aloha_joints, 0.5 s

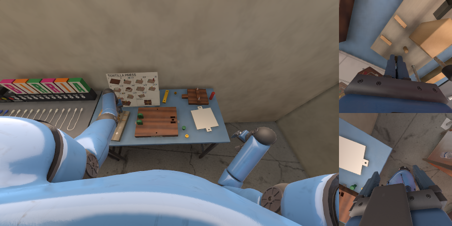R joints 29 -4 130 0 -113 11, 382 -381 200, 21 -11 -97, -64 -77 -5, 94. L joints 32 41 38 0 -79 0, 566 517 52, 0 0 -100, -53 85 0, 9. Torso joints 808. Base. Camera 99 11 870, 53 8 -84, 16 -99 0
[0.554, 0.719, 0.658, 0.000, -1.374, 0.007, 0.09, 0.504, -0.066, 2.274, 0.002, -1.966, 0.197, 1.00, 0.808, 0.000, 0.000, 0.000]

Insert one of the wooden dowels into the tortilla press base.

[0.517, 0.640, 0.960, -0.001, -1.595, 0.057, 0.00, 0.506, -0.065, 2.272, 0.003, -1.965, 0.196, 1.00, 0.808, 0.000, 0.000, 0.000]
